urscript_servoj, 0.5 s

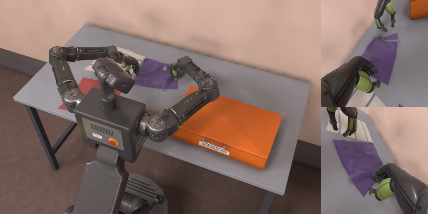R joints 98 29 -108 81 94 -41 10, 592 -70 68, -2 1 -100, 74 67 0, 24, tips 15 27 124, 21 66 126, 4 66 126, -13 67 122, -27 69 109. L joints 100 51 -109 101 83 -41 20, 532 171 65, -2 -3 -100, -82 58 -1, 23, tips 15 -28 125, 21 -66 126, 4 -66 125, -13 -67 121, -27 -69 109. Torso joints 334. Base. Camera -876 -674 1562, 61 29 -74, 41 -91 -2
servoj([1.7126, 0.5142, -1.8880, 1.4126, 1.6450, -0.7094, 0.1747]) # right
rq_move(191) # right
set_thumb([0.015, 0.027, 0.124]) # right
set_index([0.021, 0.066, 0.126]) # right
set_middle([0.004, 0.066, 0.126]) # right
set_ring([-0.013, 0.067, 0.122]) # right
set_little([-0.027, 0.069, 0.109]) # right
servoj([1.7418, 0.8848, -1.9052, 1.7667, 1.4559, -0.7166, 0.3513]) # left
rq_move(193) # left
set_thumb([0.015, -0.028, 0.125]) # left
set_index([0.021, -0.066, 0.126]) # left
set_middle([0.004, -0.066, 0.125]) # left
set_ring([-0.013, -0.067, 0.121]) # left
set_little([-0.027, -0.069, 0.109]) # left
set_torso([0.334])
set_base([0.000, 0.000, 0.0000])

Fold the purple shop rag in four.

servoj([1.6261, 0.5342, -1.8258, 1.3694, 1.7401, -0.7146, -0.0929]) # right
rq_move(192) # right
set_thumb([0.015, 0.027, 0.125]) # right
set_index([0.021, 0.067, 0.126]) # right
servoj([1.6997, 0.8564, -1.9140, 1.7598, 1.3925, -0.6843, 0.4035]) # left
rq_move(192) # left
set_middle([0.004, -0.066, 0.126]) # left
set_little([-0.028, -0.069, 0.109]) # left
set_base([0.000, 0.000, 0.0001])
